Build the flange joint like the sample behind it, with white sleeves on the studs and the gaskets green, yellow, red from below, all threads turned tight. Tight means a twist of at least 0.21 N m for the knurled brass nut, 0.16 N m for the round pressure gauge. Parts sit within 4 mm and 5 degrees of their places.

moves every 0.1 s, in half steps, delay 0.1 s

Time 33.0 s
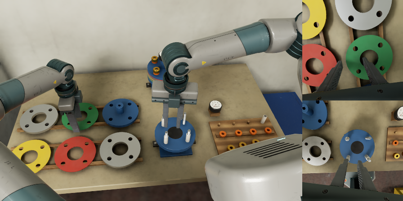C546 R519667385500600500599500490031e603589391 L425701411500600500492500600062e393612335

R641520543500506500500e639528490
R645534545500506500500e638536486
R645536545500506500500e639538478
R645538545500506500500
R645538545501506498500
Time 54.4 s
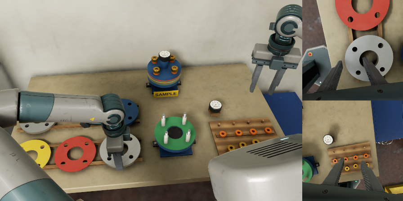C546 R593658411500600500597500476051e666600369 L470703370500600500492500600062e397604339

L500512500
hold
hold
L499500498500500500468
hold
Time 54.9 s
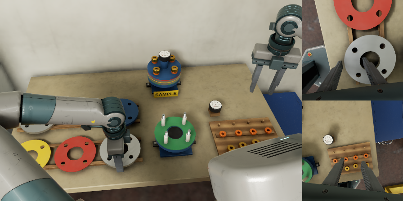C546 R593658411500600500597500476051e666600368 L470705371500600500492500600053e397605339

hold
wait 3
L502476499
L505450497e505468491
L516412501e512446489
L528384504e518430489
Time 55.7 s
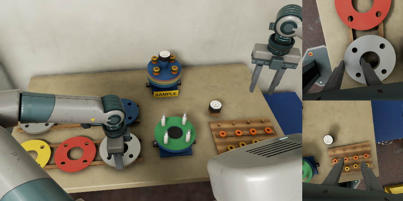C546 R593658411500600500597500476051e666600368 L470700371500600499492501600047e398602338

L540364506e530422492
L552360508e538420499
L568370510e555420513
L586386512e570426530
L610416517e591436551
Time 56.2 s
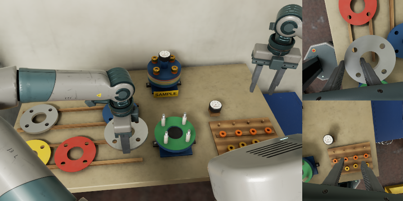C546 R593658411500600500597500476051e666600368 L480675373500600499492501600047e406586339

L628444520e607448566
L639470524e621462577
L643486525e627472579
L642498523e629484577
L633510522e623494569
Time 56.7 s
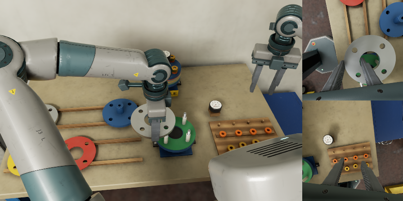C546 R593658411500600500597500476051e666600369 L505669377499600499492501600047e428578353

L606522516
L572530510
L539526503
hold
hold
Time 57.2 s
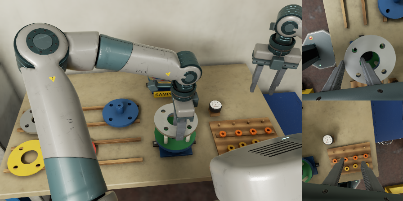C546 R593658411500600500597500476051e666600369 L520674380500600499492501600047e442580360

hold
hold
L498498499
L498502499
L498506501
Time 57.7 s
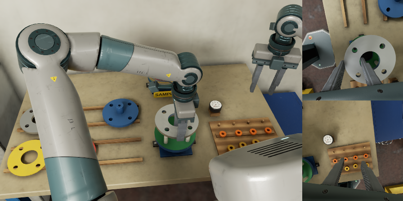C546 R593658411500600500597500476051e666600368 L520674380500600499492501600047e442580361

L498508499502500499500
L498510499
L499510498
L499512498
L499512498
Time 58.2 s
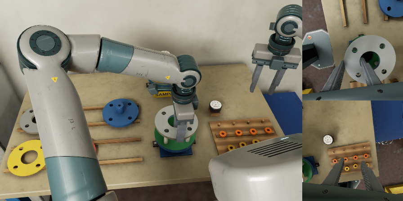C546 R593658411500600500597500476051e666600368 L520677380500600500492500600047e442581362

L499512498502500501500
L499512498
L499512498
L499512498
L499512498
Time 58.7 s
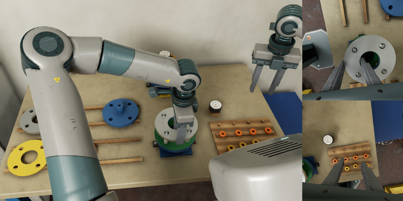C546 R593658411500600500597500476051e666600368 L520680380500600500492500600047e442583363

L498512499
L498510499
L499506498
L499502498
hold
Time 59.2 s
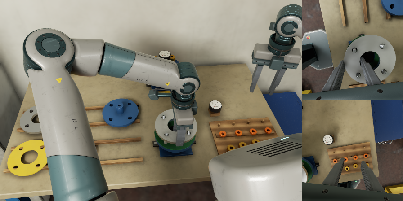C546 R593658411500600500597500476051e666600368 L520682380500600500492500600047e443584363

hold
hold
L499510498
L499524498e506510508
L499536498
L498538499
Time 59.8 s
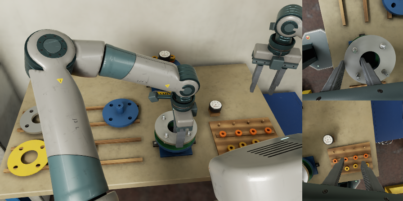C546 R593658411500600500597500476051e666600368 L520685380500600500492500600047e443586364

L499532498
L499522498500500500511
hold
L497504497
hold
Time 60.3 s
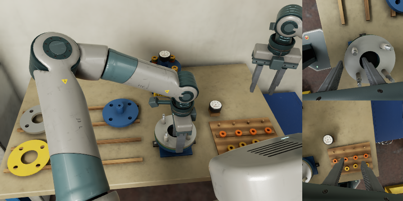C546 R593658411500600500597500476051e666600368 L520690380500600500492500600058e444588366

hold
hold
hold
L499474498
L499448498
L498410499
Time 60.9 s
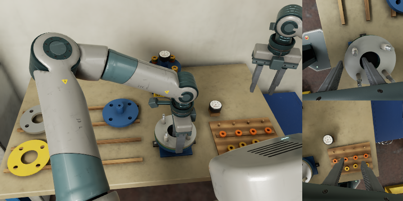C546 R593658411500600500597500476051e666600368 L520689380500600500492500600058e443587365

L490384497e481442461
L462384493
L429402487500500500504
L395444482
L372484482
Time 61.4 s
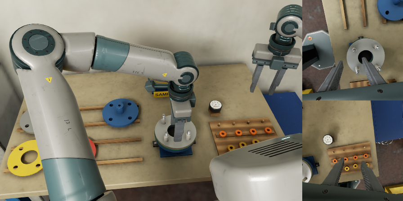C546 R593658411500600500597500476051e666600369 L515670379500600500492500600062e434578356

L360514480500500500500e377528437
L355530481e378536433
L356534479e379540425
L356536479e386548423
L354536478e388554415
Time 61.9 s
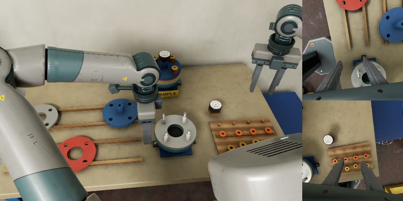C546 R593658411500600500597500476051e666600368 L488673376500600500492500600062e410584342

L354536478e392556410
L354536478e397560406
L354536478e405560402
L356536479e413564400
L356536479e421562396
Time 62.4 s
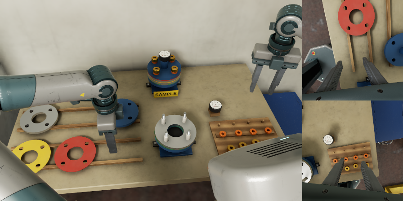C546 R593658411500600500597500476051e666600368 L461680373501600500492500600062e390596323

L355534481e429564397
L353534480e439562398
L356534479e446562398
L356536479e455562402
L356536479
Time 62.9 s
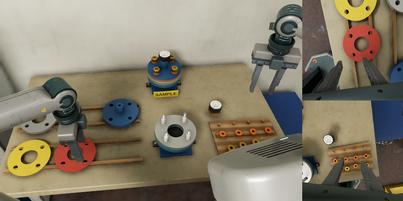C546 R593658411500600500597500476051e666600369 L433687369501600500492500600062e378608303

L356536479
L356536479
L356536479
L360536480
L365538482
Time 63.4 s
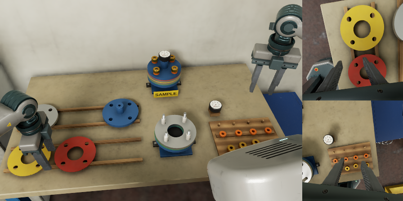C546 R593658411500600500597500476051e666600369 L406694366501600500492500600062e372619286

L392540484
L420538488
L454526492
L478514495
hold
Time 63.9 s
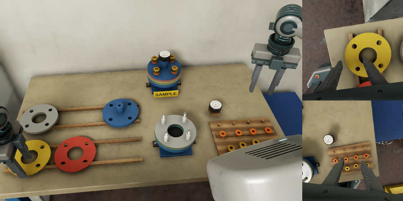C546 R592658411500600500597500476051e666600369 L388701364501600500492500600062e371624280

hold
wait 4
L504496499
hold
hold
hold
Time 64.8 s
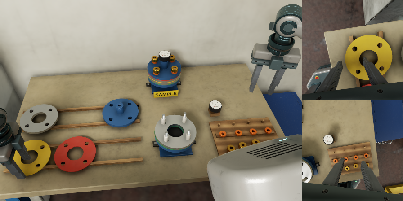C546 R593658411500600500597500476051e666600369 L388702364500600500492500600062e371624280

L502498499
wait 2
L502510499
L501520498
L501524498
L501518498
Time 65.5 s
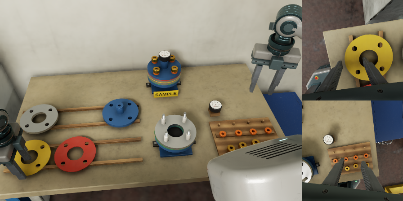C546 R593658411500600500597500476051e666600369 L388704364500600500492500600062e371625281

hold
hold
hold
L501498498500500500479
hold
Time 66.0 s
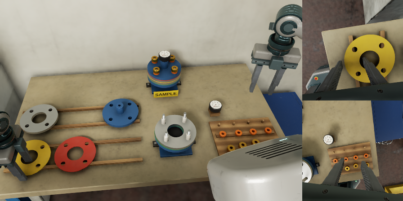C546 R593658411500600500597500476051e666600369 L388705364500600500492500600054e371625281

L501500498
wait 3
L511476499500500500490
L523454501
L559434506
L595430510
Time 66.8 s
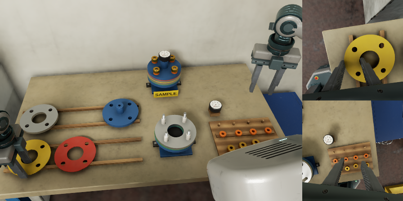C546 R592658411500600500597500476051e666600369 L389702364500600500492500600047e371624281

L626438513e510460557
L641446516e514452571
L650452517e519444581
L652456515
L655458514
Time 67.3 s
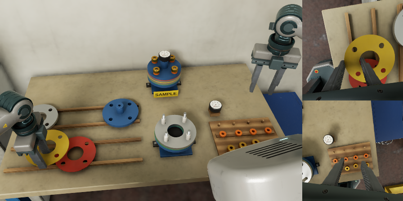C546 R593658411500600500597500476051e666600369 L413691367499600500492500600047e374615294

L653458513
L655458514e546438608
L654458516e555434613
L654458516e565432616
L654456516e575434617
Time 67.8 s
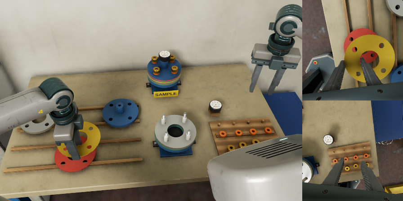C546 R593658411500600500597500476051e666600369 L441684370499600500492500600047e383604314

L652458515e581436613
L652458515e591438612
L652460515e600442610
L654464516e609446609
L656470516e616452605
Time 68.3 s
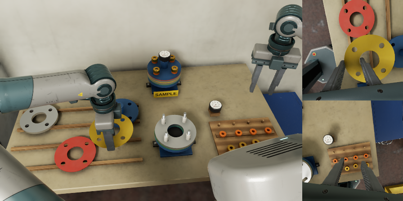C546 R593658411500600500597500476051e666600369 L470676374499600500492500600047e400591335

L657478515e624458601
L657484515e629464596
L657490515e633472591
L654494516e635478583
L648498514
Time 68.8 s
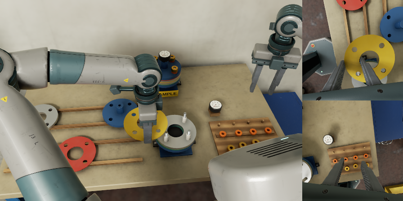C546 R593658411500600500597500476051e666600369 L500672377499600499492500600047e425584354

L622508512
L592514507
L555516504
hold
hold
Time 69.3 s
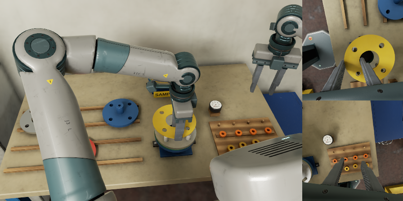C546 R593658411500600500597500476051e666600369 L520675380500600499492500600047e441584362

hold
hold
hold
hold
L497498497
L495498496
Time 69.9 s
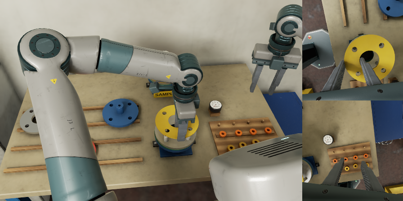C546 R593658411500600500597500476051e666600368 L521675380500600500492500600047e441584363

L493498496
hold
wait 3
L499500498
L500504500
L500508500
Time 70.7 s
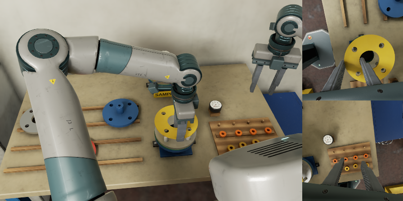C546 R593658411500600500597500476051e666600368 L520675380500600500492500600047e441584362

L500512500
L499514498
L499514498
L499514498
L499512498
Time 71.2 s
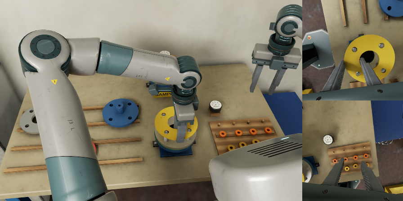C546 R593658411500600500597500476051e666600368 L520678380500600500492500600047e441585363

L499512498
L499512498
L499514498
L499514498
L499514498
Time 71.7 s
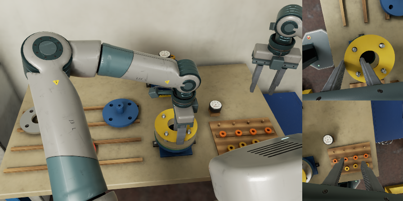C546 R593658411500600500597500476051e666600368 L521680380500600500492500600047e441587364

L499512498
L499510498
hold
hold
hold
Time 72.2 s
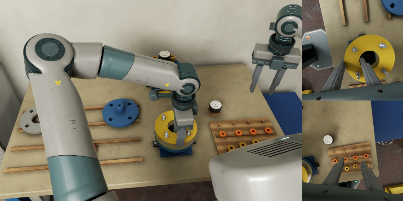C546 R593658411500600500597500476051e666600368 L521683380500600500492500600047e441588365

hold
L499510498
L499520498e505508506
L497528497
L499528498
L499520498
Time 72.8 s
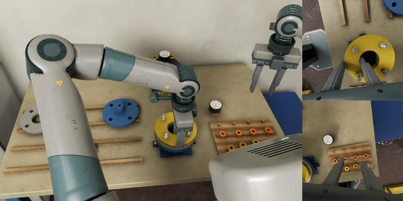C546 R593658411500600500597500476051e666600368 L521686380500600500492500600047e442590366

L499514498502500501511
L498508499
hold
hold
L499500498
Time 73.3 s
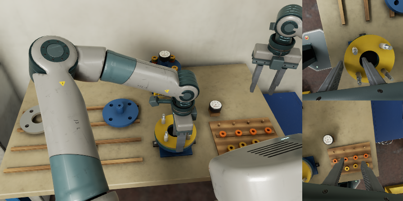C546 R593658411500600500597500476051e666600368 L521689380500600500492500600058e443591366

hold
hold
L499474498
L499444498
L494406500
L484384499
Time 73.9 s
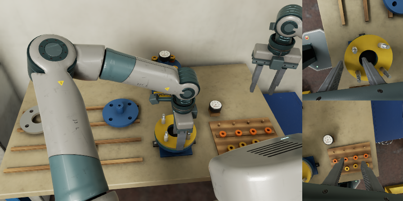C546 R593658411500600500597500476051e666600368 L520683380500600500492500600058e442587365

L452390506e450454453
L417416512498500499504e422474447
L383458521e399500446
L363494525
L355518529500500500500
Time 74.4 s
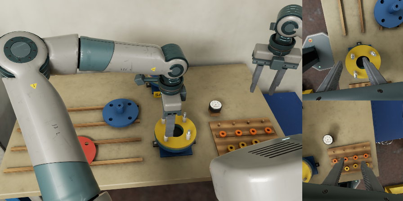C546 R593658411500600500597500476051e666600369 L506669383500600500492500600062e427583355

L351528528
L353532528e396548443
L352532526e403548441
L351534528e412546439
L351534528
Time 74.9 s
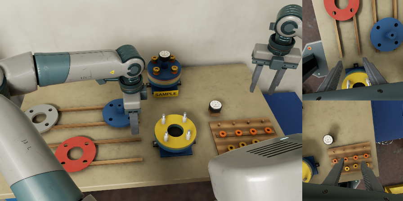C546 R593658411500600500597500476051e666600368 L478674389501600500492500600062e407592344

L351534528
L351534528
L351534528e438546443
L353532528e447542448
L353532528e456536453
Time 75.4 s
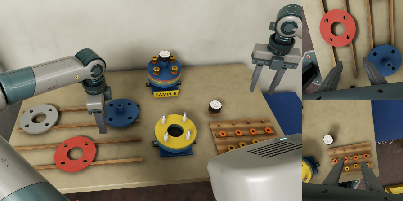C546 R593658411500600500597500476051e666600368 L450681395501600500492500600062e393601332

L354534526
L353534528
L351534528
L351532528
L352532526e482530482
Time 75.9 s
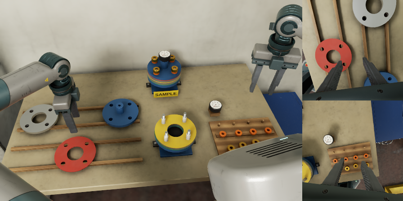C546 R593658411500600500597500476051e666600368 L422688401501600500492500600062e386609324

L353532528
L353532528
L358534527
L364536527
L387538520
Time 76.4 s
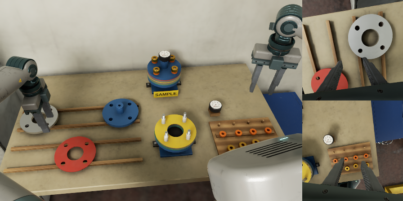C546 R593658411500600500597500476051e666600368 L394695406501600500492500600062e384615322

L418536515
L451526508
hold
hold
hold
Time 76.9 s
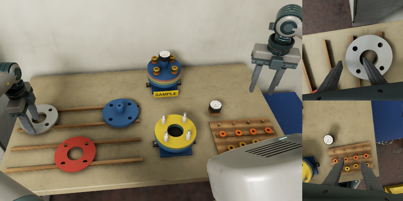C546 R593658411500600500597500476051e666600368 L384700408500600500492500600062e384618324

hold
hold
hold
L504498499
L506496500
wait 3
